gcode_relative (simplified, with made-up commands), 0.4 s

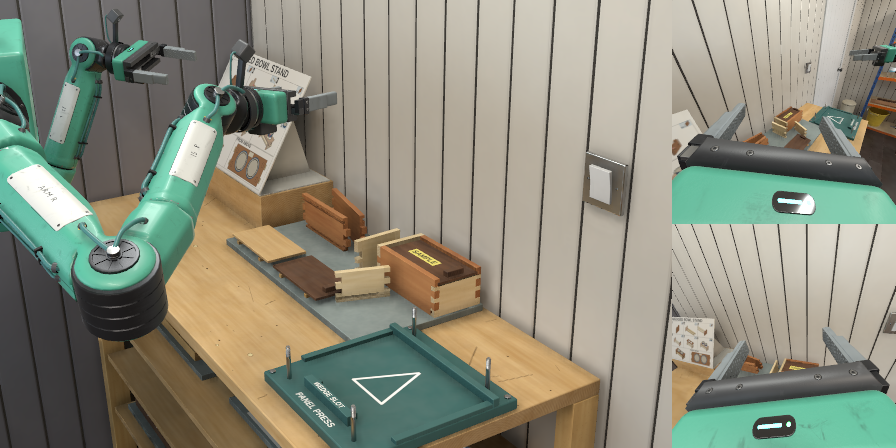R 567 -186 477, 85 53 -7, 53 -84 7, 110. L 437 307 434, 78 -63 -7, -63 -76 -19, 110. Base. Camera 170 -1624 861, 28 88 -38, 95 -31 -2

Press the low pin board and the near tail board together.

T1 G91 G1 X0.1 Y-2.3 Z-0.3
T2 G91 G1 X0.2 Y-2.3 Z0.5
M100 (base) 44.5 -83.1 2.0
